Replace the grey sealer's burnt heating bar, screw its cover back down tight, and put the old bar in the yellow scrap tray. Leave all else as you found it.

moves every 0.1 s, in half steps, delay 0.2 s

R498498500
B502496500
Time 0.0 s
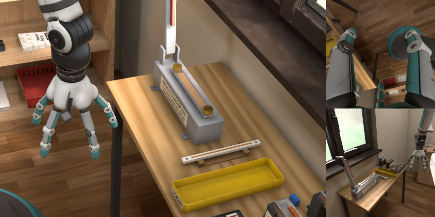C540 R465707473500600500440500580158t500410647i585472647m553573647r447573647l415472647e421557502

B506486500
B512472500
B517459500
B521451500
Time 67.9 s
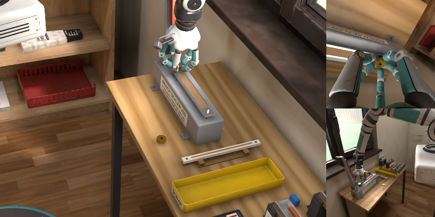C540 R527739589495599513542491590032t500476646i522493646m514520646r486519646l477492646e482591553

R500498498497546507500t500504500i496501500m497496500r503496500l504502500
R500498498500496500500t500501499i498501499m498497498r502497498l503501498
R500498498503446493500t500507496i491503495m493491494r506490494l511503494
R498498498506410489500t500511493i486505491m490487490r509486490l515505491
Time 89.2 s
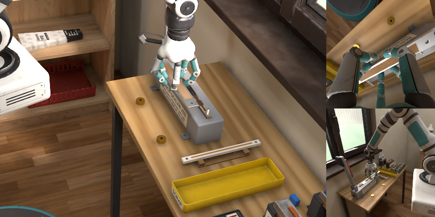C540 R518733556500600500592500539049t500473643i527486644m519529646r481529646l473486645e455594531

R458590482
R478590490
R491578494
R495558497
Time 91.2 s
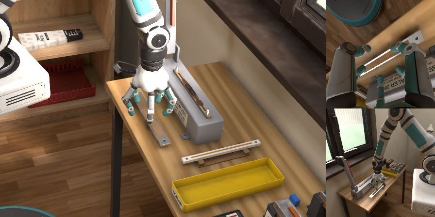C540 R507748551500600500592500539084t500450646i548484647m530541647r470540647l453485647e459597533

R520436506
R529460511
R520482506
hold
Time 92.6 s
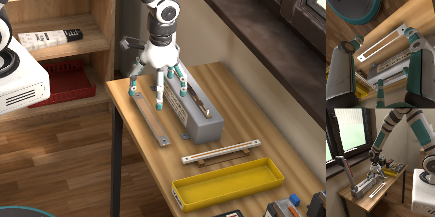C540 R512734553500600500592500539151t500417648i601467638m549568648r450568648l402468641e452592530

Rl496499496
Rt500505500m499498500r501499500l497499497
R502498500t500508500m497496500r503496500
R507498503t500510500m495493500r505494500l496499496
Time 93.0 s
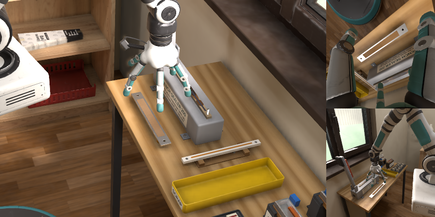C540 R512734553500600500592500539158t500412647i612463629m553572647r447572647l391465633e452592530

R511500504t500510499m494492499r506492499
R513500504t500508499m494492499r506492499
R517498505t500506500m494492500r506492500
R524498508t500505500m494492500r506492500
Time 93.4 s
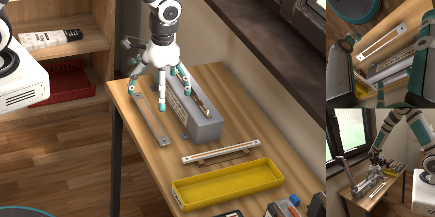C540 R514734554500600500592500539140t500423647i613463629m546564647r454564647l391465633e453593530

R529500511t500505500m493491500r506491500
R533500512t500506500m493491500r507491500
R535500514t500507500m493491500r507491500
R537500513t500507500m493491500r507491500
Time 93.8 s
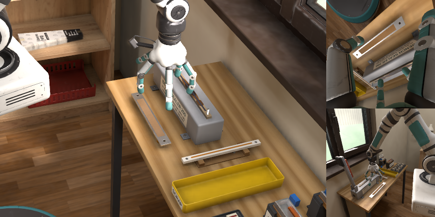C540 R519734556500600500592500539119t500430647i613463629m539554647r461554647l391465633e457596532

R537500513t500507500m493490500r507491500
R537498513t500508500m493490500r507490500
R533500514t500508500m493490500r507490500
R531500512t500508500m493490500r507490500
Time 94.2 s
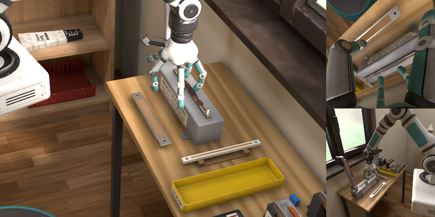C540 R528734560500600500592500539095t500439647i613463629m531543647r469543647l391465633e462599534

R529500511t500509500m493490500r507490500
R524502508t500510500m493490500r507490500
R518504507t500511500m493491500r507490500
R513506506t500511500m493491500r507491500
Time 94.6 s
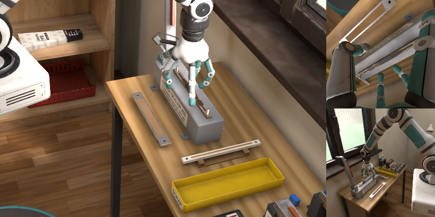C540 R535735563500600500592500539069t500450647i613463629m523531647r477531647l391465633e466603535

R509508504t500511500m493490500r507491500
R509508502t500511500m493490500r507490500
R504512499t500511500m497495500r504495500
R502514500t500511500m497495499r503495499
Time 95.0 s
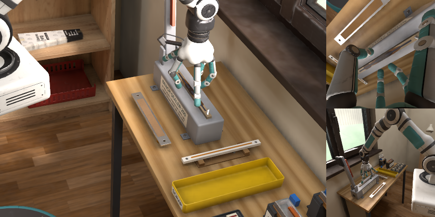C540 R538737564500600500592500539038t500465647i613463629m514519647r486519647l391465633e468605536

R502512500t500511500r502497499
R500512498t500504499
R498518498t500503498i498501501m497496498r503496498l497499498
R498522498t500502500i500500499m499500500r500499500l496499496
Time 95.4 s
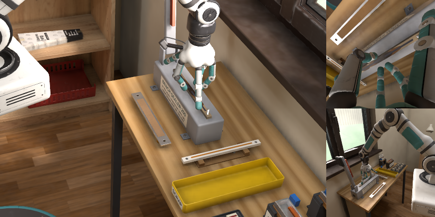C540 R538740564500600500592500539024t500477647i613463629m511515647r489515647l391465633e470607537

R500518498t500503501i501500499
R500510498t500503501m501501501r499501501l498499498
R498504498t500501500m500499500r501500500
R500506500t500504498i497501503m497496498r503496498l503500502
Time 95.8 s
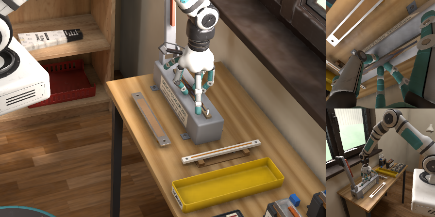C540 R538744564500600500592500539020t500480646i613464629m510514646r490513646l388464630e471609538

Rt500507496i494502505m495493496r505493496l506502505
Ri494502505l506502505
Ri494502505m497495498l506502505
Ri494502505r503496498l506502505
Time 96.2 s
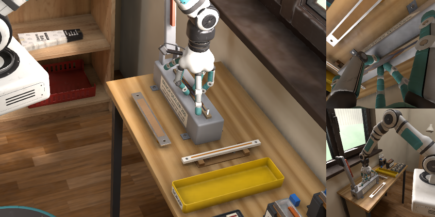C540 R539744565500600500592500539014t500483645i609465632m508511645r492511645l391464632e471610538

Ri494502505m498496498l506502505
Ri494502504l506502504
Ri494502504r502496498l506502504
R497498496i493502504l506502504
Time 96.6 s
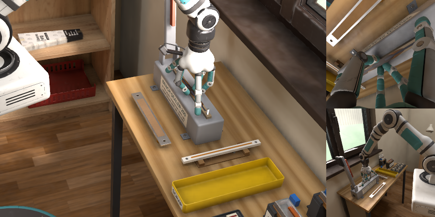C540 R539744565500600500592500539013t500483645i603467637m507511645r492511645l398467638e471610538

R497492496i493502504l507502504
R498484498i493502504
R498478498t500506497i493502503m499495498
R498474498r502495498l504501502
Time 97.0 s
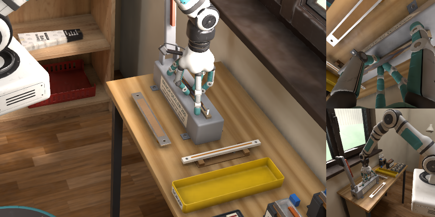C540 R539743564500600500592500539013t500483645i595469642m507511645r492511645l405469643e471609537

R498472498l504501502
R498470498m498495497
R498470498
R498470498t500503499m497497498r503497498
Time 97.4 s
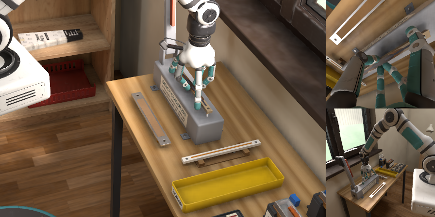C540 R538737564500600500592500539010t500485644i589471645m508509645r493509645l410470645e468606536

R500472498i501500500
R502468491500496500500t500494504i524492484m501505503r499504503l477493484
R506468477500488500500t500497504m500502503r500502503
R512482447500470500500t500499503l481494486
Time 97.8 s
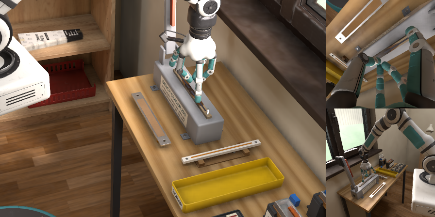C540 R538732564500600500592500539005t500488643i590471644m507507644r493507644l410470645e466603535

R521494419500450500500t500503501
R527500397500436500500t500501500m499500500r501499499
R521500419500450500500t500504498i499500501m497497498r503497498l501500501
R507500464500478500500t500502500i501500500m499500500r501500500l499500500
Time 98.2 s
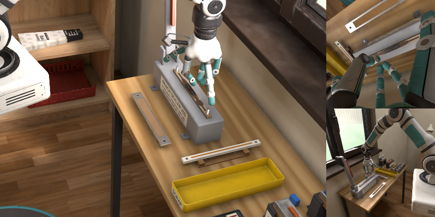C540 R542729551500600500577500563009t500486647i612463629m507509647r493509647l388464630e466602528

R499500494t500502499i500500501m498498499r502498499l500500501
Rt500504498i496501504m497497498r504496498l504501503
R498498502t500498501i499500500m501502500r499503500l500500499
R493500516500510500500t500494501i501500499m503506500r497506500l498500498
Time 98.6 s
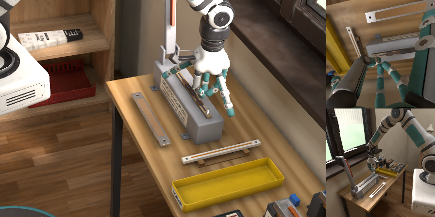C540 R544729543500600500566500575005t500489646i613463629m507508646r493508647l388463630e467602526

R488506535500524500500t500490502m505509501r495509501
R480512565500542500500
R474518586500554500500i504499497
R477524580500548500500
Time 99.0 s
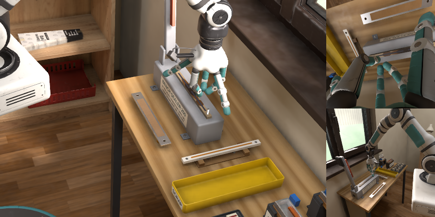C540 R543730549500600500575500566018t500483646i610464632m510513646r490513646l387464629e467602530

R482528556500534500500i501499498
R491528528502518500500
R496524509
R498518500i501500500
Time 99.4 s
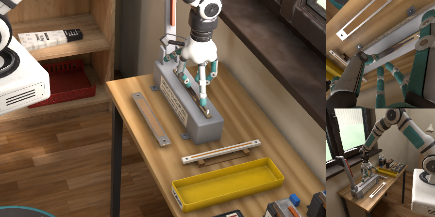C540 R538736564500600499592500540023t500480647i612463629m512516647r489516647l387464629e468606536

R500510498t500502500m499499500r501499500
R500506498t500503499i499501501m498498499r502497499l501500501
Rt500501500i499500501m499499500r501499500l500500501
Rm499499500
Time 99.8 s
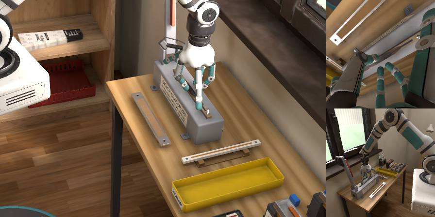C540 R538740565500600500592500539022t500481647i614463628m512516647r489515647l387464629e469607537

Ri503499497
Ri501500499
Rl499499499
R500500498i501500499l498499498
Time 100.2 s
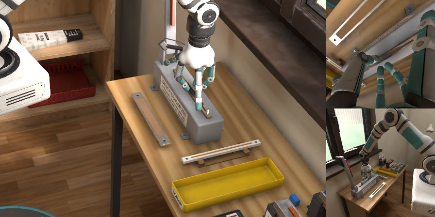C540 R538740565500600500592500539020t500482647i612463630m511515647r490514647l389464631e469607537

R498510498
R497520496l499500499
R498520498
R500512498500500498500
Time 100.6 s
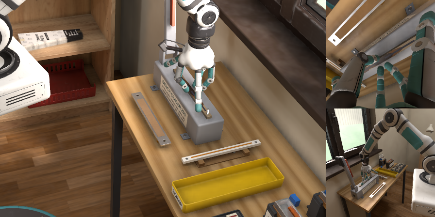C540 R538743564500600500592500539020t500482647i611464631m511515647r490514647l387463629e470608537

R500506498
R498506498
Rt500501500m499499500r501499500
Rt500505500m497496500r503496500
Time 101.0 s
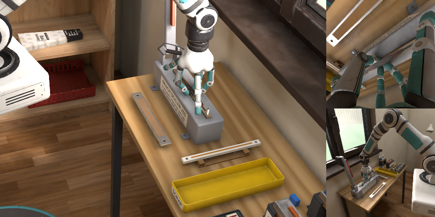C540 R538744564501600500592499539019t500482646i611464631m511514647r490514647l387464629e471609538

hold
Rt500499500m497496500r501500500
Rt500503498i501499498m498498498r502497498l501500501
Rt500507496i499500500m497496496r503495496l504501504
Rt500510495i496501504m496495496r504493496l506502505
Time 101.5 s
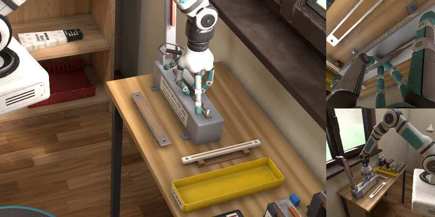C540 R538744565501600500592499539016t500483647i611464631m509512647r491513647l387464629e471609538

Ri495502504l507502506
Ri495502504m497494497l506502505
Ri495502504l506502505
Ri494502504m498494497r502494497l506502505
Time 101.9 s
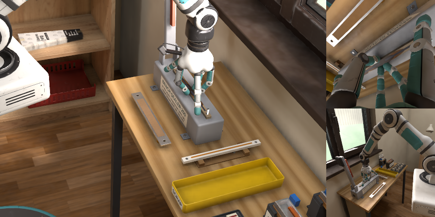C540 R538744564500600500592500539014t500484646i605466636m508512646r492512646l393465635e471609538

Rl506502504
R498502498r502493497l503501502
R498496498i496501502
R498488498i495501503
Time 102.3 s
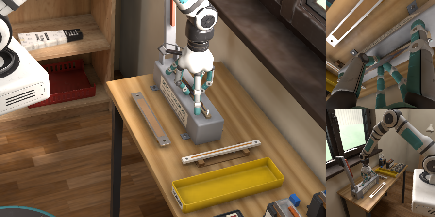C540 R538744564500600500592500539014t500484646i598468641m508512646r492512646l401468641e471609538

R498480498
R498474498i496501502r502493496
R500472498
R500472498
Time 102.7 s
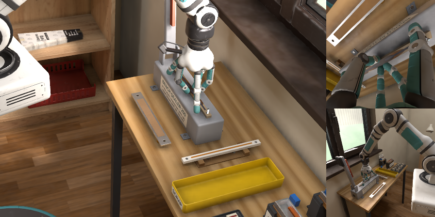C540 R538741565501600500592499539014t500484646i594469643m508512646r492512647l403469642e469607537

R498470498i498501501m499493497
R498470498
R500470498
R502468491500498500500
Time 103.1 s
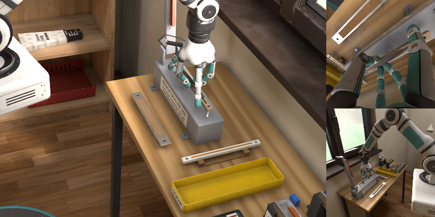C540 R538735564501600500592499539014t500484646i591470644m508512646r492512646l403469642e467604536

R504468481500492500500
R511478453500472500500i499501500r501493497
R518490423500452500500
R526500399500438502500
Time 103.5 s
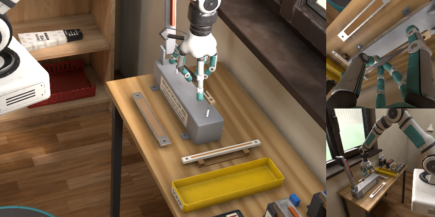C540 R539729561501600500590499544013t500484646i590470645m509512646r492511646l403469642e465601533

R530502388498430500500
R531502384498428500500
R531500384500426500500
R531500384500426500500
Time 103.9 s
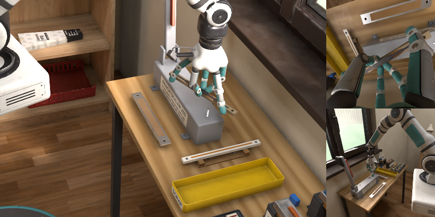C540 R545729539500600500559500581014t500484646i589471645m508512646r492511646l403469642e468602523

R531500386498426498500
R529500386498426498500
R529502386500426500500m499494497r500493497
R527518397500434500500
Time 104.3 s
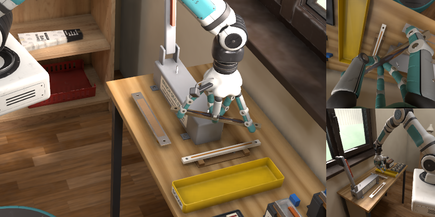C540 R553730514500600500507500600014t500484646i589471645m508512646r492511646l403469642e472605512

R522536412498444498500
R515552440498466498500
R508560468
R502550487500498498500
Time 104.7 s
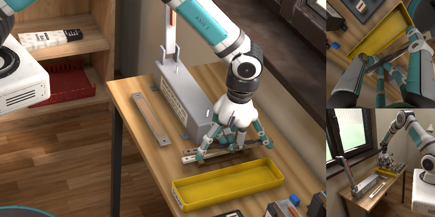C540 R559735493500600500462500593014t500484646i589471645m508511646r491511646l403469642e478613503

R497532496
R498516498
R498510500
hold
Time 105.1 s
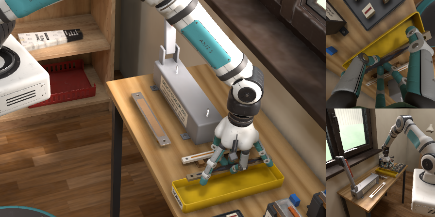C540 R559746490500600500460500592014t500484646i589471645m508511646r491511646l403469642e482618502

Rm500494498r500493497
hold
hold
hold
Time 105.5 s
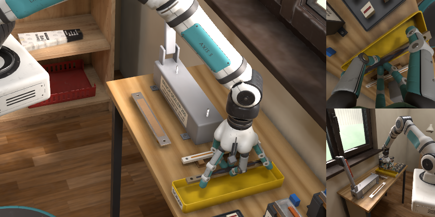C540 R560747490500600500460500592014t500484646i589471645m509512646r491511646l403469642e482618502

hold
hold
R496496503
hold
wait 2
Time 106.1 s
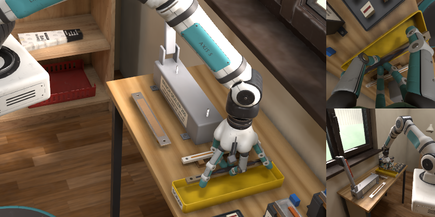C540 R559747490500600500460500592014t500484646i589471645m509512646r491511646l403469642e482618502

R500514500
R502532500500502500500
R502544500
R500546500
R498540500
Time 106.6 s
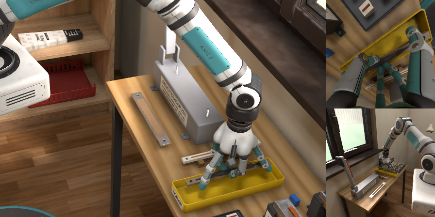C540 R560751490500600500461500592014t500484646i589471645m508512646r491511646l403469642e485622502

R498532500t500507496m500495498r500495498l498499499
R498522500t500503499m500498500r500498500l499500500
R498512500t500499500m500501500r500501500
R498504500l501500501
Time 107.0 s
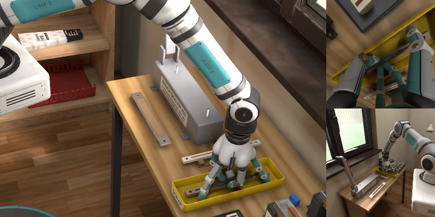C540 R560760490500600500461500592014t500484647i589471645m509512646r491511646l402468642e487627501

Rm501501499r499501499
Rt500499500
Rt500497499i502499499m503503500r497503500l498500499
Rm504504501r497504501
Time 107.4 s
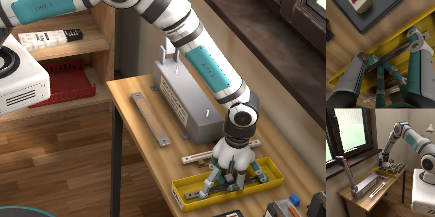C540 R560762490500600500461500592015t500482647i589471645m508512646r491512646l404469642e488628501

Rt500496500m504505501r496505501l499500499
R496494501m503505502
R496486501t500495502m503506502r497505502
R496472503r498505502l501500501
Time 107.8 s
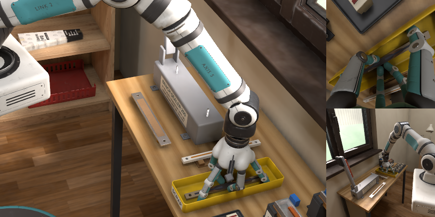C540 R560761490500600500461500592018t500482645i591471644m511513645r489512645l402469642e487627501

R498456502t500499500i522493485m500502500r500502501l485495488
R499442506t500505498i520494487m497497498r503498498l487496490
R497438517t500508497i509497494m495493497r505494497l492497494
R499446535t500500501i506498494m500500501r500500501l494498494
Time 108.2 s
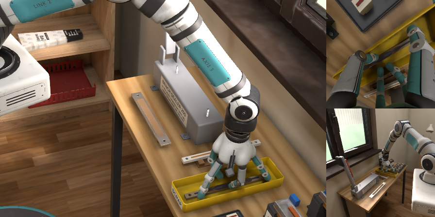C540 R560755491500600500461500592027t500478646i602467638m512517646r487517647l396466637e485622502

R500458551t500499501i504498496m501501501r499501501
R500472555t500497502m502503502r498503502
R497484547
R497494527i501500499
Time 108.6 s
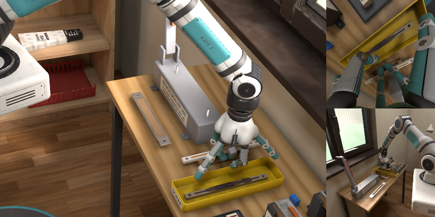C540 R560744499501600500461500592021t500481646i611464630m511515646r489515646l389464630e481616507

R498498509
hold
hold
Rt500499500m501501500r499501500
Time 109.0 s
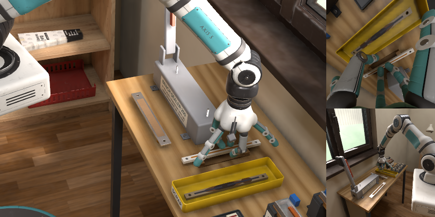C540 R560743504500600500461500592023t500480647i612463629m511516647r488516647l388464629e481616509

Rt500488504i496501504m507510504r493510504l504501504
Rt500472507i487504511m517524507r483524507l513504511
Rt500445504i478507515m527537505r470541504l521507515
Rt500449498i480507513m534546496r471539499l521507513
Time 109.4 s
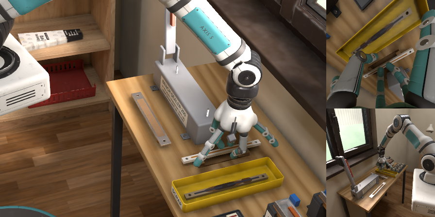C540 R560743504500600500461500592047t500468651i609465633m518525651r482525651l391465633e481616509

Rt500465495i484505508m525534494r478529496l516505508
Rt500481494m516522493r485521493
Rt500489496
hold
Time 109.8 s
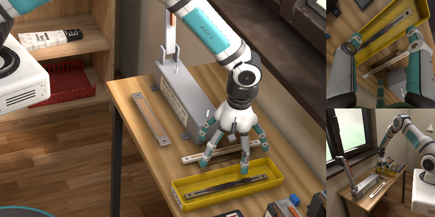C540 R560743504500600500461500592151t500416649i587472646m550569648r452566650l413472646e481616509

hold
R499498504t500509500i496501501m498498500r501498500l504501501
R498500509t500514500i493502500m496495500r504495500l507502500
R498502513i491503500m494492500r505492500l509503500
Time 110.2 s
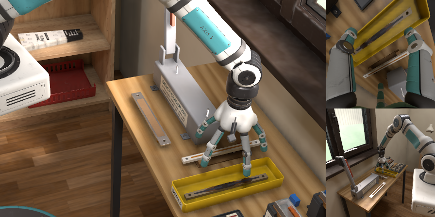C540 R560743504500600500461500592158t500412647i585472646m552572647r448572647l415472646e481616509

R497504515t500508500i490503500m494492500r506492500l510503500
R498506521t500505500i490503500m494492500r506492500l510503500
R499508525t500504500i490504500m494492500r506492500l510503500
R499508527t500504500i490504500m494491500r507491500l510504500
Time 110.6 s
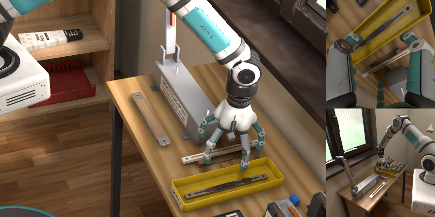C540 R560745508500600500461500592136t500426647i573476647m545562647r455562647l427476647e482616510

R499506525t500505500i489504500m493491500r507491500l511504500
R498506523t500506500i489503500m493491500r507491500l511504500
R497504519t500507500i489503500m493491500r506491500l511503500
R499504515t500507500i489503500m493490500r506491500l511503500
